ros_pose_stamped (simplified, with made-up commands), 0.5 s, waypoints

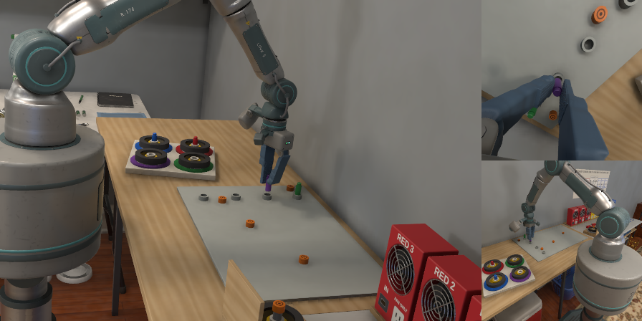R 623 121 63, 0 0 -100, -40 92 0, 14. Base. Camera 40 -1373 676, 30 89 -33, 95 -28 11
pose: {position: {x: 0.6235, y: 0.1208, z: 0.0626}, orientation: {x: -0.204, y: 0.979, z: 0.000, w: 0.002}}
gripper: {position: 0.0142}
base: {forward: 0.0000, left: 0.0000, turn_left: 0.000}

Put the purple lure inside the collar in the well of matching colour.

pose: {position: {x: 0.5559, y: 0.1808, z: 0.0997}, orientation: {x: -0.204, y: 0.979, z: 0.000, w: 0.000}}
gripper: {position: 0.0003}
